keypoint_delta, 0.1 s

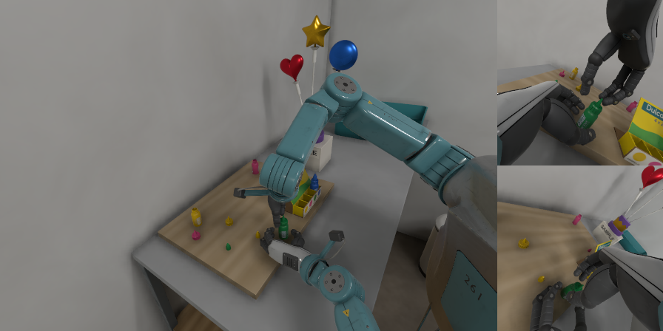R 44 454 491, -3 100 -2, 20 2 98, 32, tips 15 24 124, 24 70 126, 7 70 125. L 56 509 485, 7 33 94, 100 0 -8, 43, tips 15 -18 124, 21 -76 125, 4 -76 125. Base. Camera 555, -4 51 86, 100 7 0

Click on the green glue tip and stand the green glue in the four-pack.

R447501488505501505498500497t500500500i500500500m500500499 L500500500504500499495500500t500500500i500500500m500500500
